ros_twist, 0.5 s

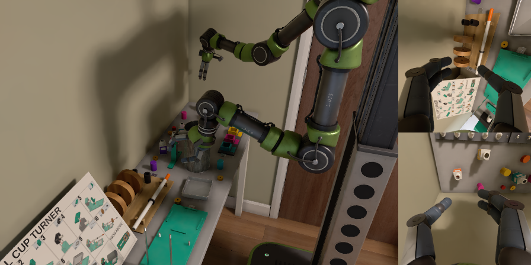R 647 -561 1036, 15 5 -99, -11 99 4, 48, tips 0 -33 145, 12 32 147, -12 32 147. L 508 201 1062, 71 0 -71, -71 0 -71, 47, tips 0 33 145, 12 -31 147, -12 -31 147. Base. Camera 157 1104 1751, 25 -81 -53, -95 -30 2

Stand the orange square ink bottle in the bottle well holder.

right_twist: {linear: {x: 0.014, y: -0.020, z: -0.001}, angular: {x: 0.01, y: -0.05, z: 0.03}}
right_gripper: {position: 0.048}
right_thumb: {thumb_x: 0.000, thumb_y: 0.000, thumb_z: 0.000}
right_index: {index_x: 0.000, index_y: 0.000, index_z: 0.000}
right_middle: {middle_x: 0.000, middle_y: 0.000, middle_z: 0.000}
left_twist: {linear: {x: 0.000, y: -0.001, z: 0.000}, angular: {x: 0.00, y: 0.00, z: 0.00}}
left_gripper: {position: 0.047}
left_thumb: {thumb_x: 0.000, thumb_y: 0.000, thumb_z: 0.000}
left_index: {index_x: 0.000, index_y: 0.000, index_z: 0.000}
left_middle: {middle_x: 0.000, middle_y: 0.000, middle_z: 0.000}
cmd_vel: {linear: {x: 0.000, y: 0.000}, angular: {z: 0.000}}
